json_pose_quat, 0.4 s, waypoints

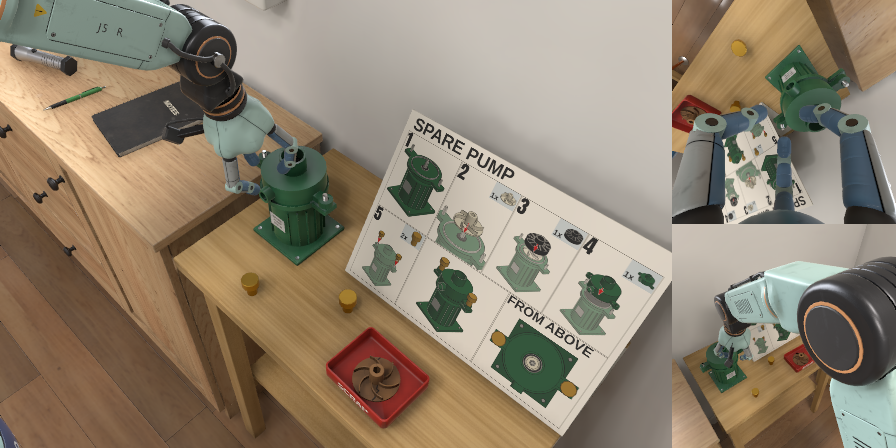R 526 107 999, 26 5 -96, 81 52 25, 42, tips 0 -30 146, 25 14 145, -25 15 145. Camera 274 -510 1625, 34 56 -75, 84 -54 -2
{"arm": {"position": [0.526, 0.107, 0.999], "rotation": [0.104, 0.481, 0.866, 0.087], "gripper": 0.042, "thumb": [0.000, -0.030, 0.146], "index": [0.025, 0.014, 0.145], "middle": [-0.025, 0.015, 0.145]}}

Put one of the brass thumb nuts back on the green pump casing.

{"arm": {"position": [0.468, 0.075, 0.933], "rotation": [0.113, 0.442, 0.886, 0.080], "gripper": 0.045, "thumb": [0.000, -0.031, 0.147], "index": [0.025, 0.015, 0.146], "middle": [-0.025, 0.015, 0.146]}}
